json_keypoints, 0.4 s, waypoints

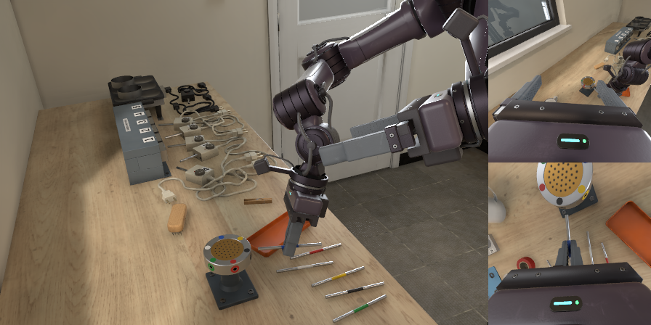R 506 -66 89, 33 14 -93, -23 -95 -22, 5. L 500 122 393, 71 -58 -40, -69 -69 -22, 110. Camera 729 531 624, -21 -85 -48, -96 28 -7
{"right": {"points": [466.4, -82.0, 200.6, 508.9, -54.1, 91.2, 503.1, -77.3, 85.8]}, "left": {"points": [414.6, 192.7, 441.0, 454.6, 77.7, 379.3, 544.5, 167.3, 407.7]}}

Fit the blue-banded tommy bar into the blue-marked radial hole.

{"right": {"points": [470.4, -132.4, 213.6, 499.7, -106.3, 99.8, 503.4, -125.9, 98.0]}, "left": {"points": [414.1, 192.3, 441.1, 454.2, 77.4, 379.4, 544.0, 167.0, 408.0]}}
